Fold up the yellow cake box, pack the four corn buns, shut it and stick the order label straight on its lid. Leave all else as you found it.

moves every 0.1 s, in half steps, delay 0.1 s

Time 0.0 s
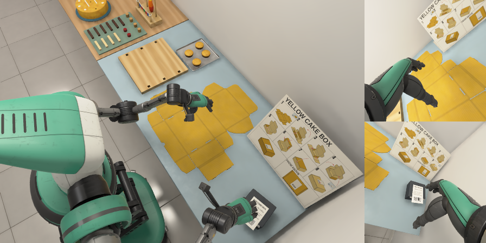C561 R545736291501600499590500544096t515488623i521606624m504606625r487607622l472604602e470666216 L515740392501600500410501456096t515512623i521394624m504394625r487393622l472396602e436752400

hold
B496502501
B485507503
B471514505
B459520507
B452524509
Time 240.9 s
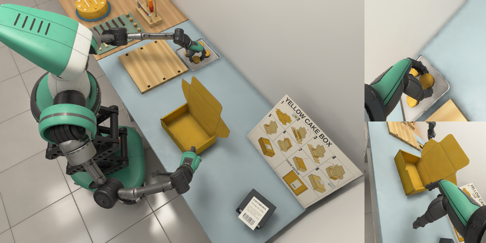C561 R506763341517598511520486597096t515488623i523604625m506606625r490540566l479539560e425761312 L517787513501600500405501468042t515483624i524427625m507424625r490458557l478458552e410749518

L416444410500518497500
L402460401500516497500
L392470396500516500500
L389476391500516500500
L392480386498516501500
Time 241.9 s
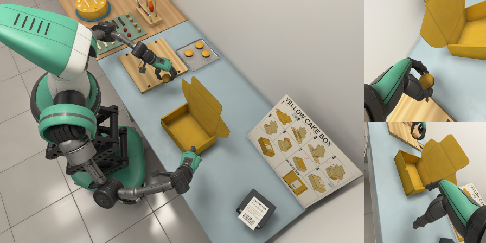C561 R506763341517598511520486597096t515488623i523604625m506606625r490540566l479539560e425761312 L475770460506600500400506506042t515483624i524427625m507424625r490458557l478458552e396749524

L505494359501554502500e586530428
L539496369500542500500e596524414
L567500375502532499500
L593502381503524498500
L607502383503522498500
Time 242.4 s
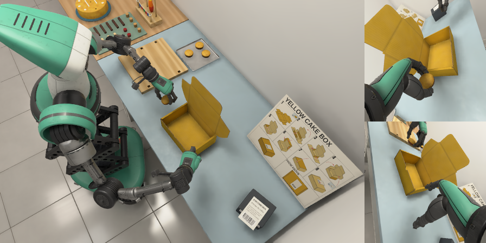C561 R506763341517598511520486597096t515488623i523604625m506606625r490540566l479539560e425761312 L479769426505600499411505545042t516482625i523426626m507424625r490458557l478458552e418756506

L612502389503520498500
L609504399503520498500
L598508414505520496500t499494499
L583518428505522496500
L562552446504522499500
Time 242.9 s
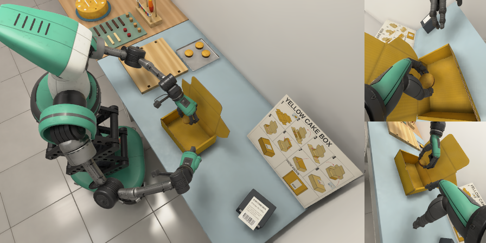C561 R506763341517598511520486597096t515488623i523604625m506606625r490540566l479539560e425761312 L506770401505600503420502561042t516482624i523426626m507424625r490458557l478458552e438749480

L544586462503522500500
L526604481501514502500
L510598493
L503578500
L498556501499500498500
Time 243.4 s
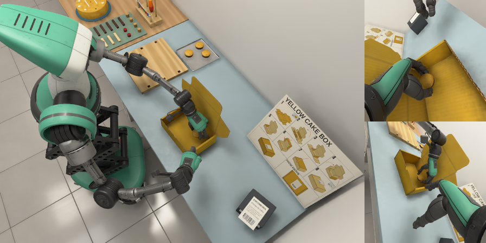C561 R506763341517598511520486597096t515488623i523604625m506606625r490540566l479539560e425761312 L516788392504600505430499571042t514482624i523427626m507424625r490458557l478458552e440749468

L498528501
hold
L501500502
hold
hold
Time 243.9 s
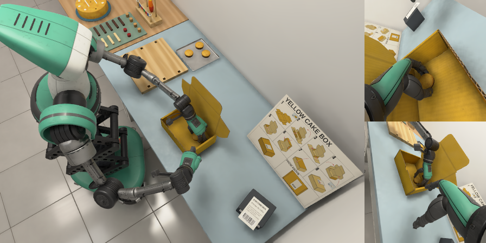C561 R506763341517598511520486597096t515488623i523604625m506606625r490540566l479539560e425761312 L516796392505600505430500571042t514482624i523427626m507424625r490458557l478458552e438752467

hold
Lt502493499
hold
hold
hold
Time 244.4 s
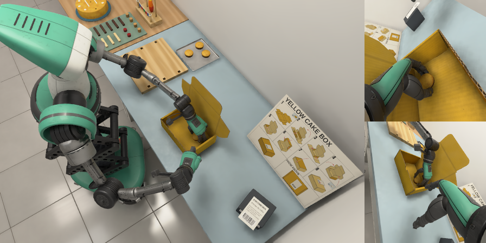C561 R506763341517598511520486597096t515488623i523604625m506606625r490540566l479539560e425761312 L516796392505600505430500571042t515482624i523427626m507424625r490458557l478458552e438752467

hold
hold
hold
hold
hold
Lt500494499
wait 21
Lt499494499i500504499
hold
hold
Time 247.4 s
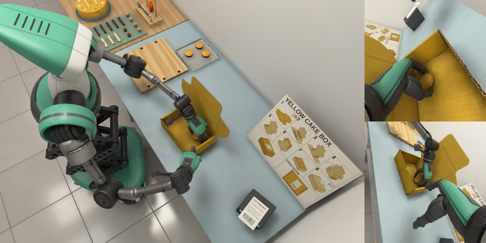C561 R506763341517598511520486597096t515488623i523604625m506606625r490540566l479539560e425761312 L516796393505600505430500571042t515482624i523427626m507424625r490458557l478458552e438752467

hold
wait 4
Lt502493500
hold
hold
hold
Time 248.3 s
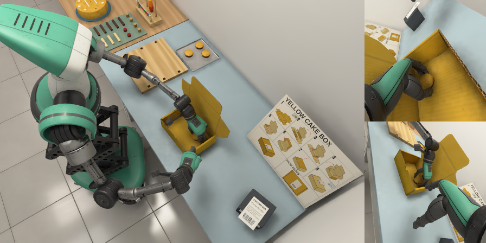C561 R506763341517598511520486597096t515488623i523604625m506606625r490540566l479539560e425761312 L516796393505600505430500571042t515482624i524427625m507424625r490458557l478458552e438752467

hold
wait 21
L500496500t500496499i500503500
L500492500t500499500i500501500m500501500
L500488500t500501500i500499500m500499500
L500488500t500501500i500498500m500498500
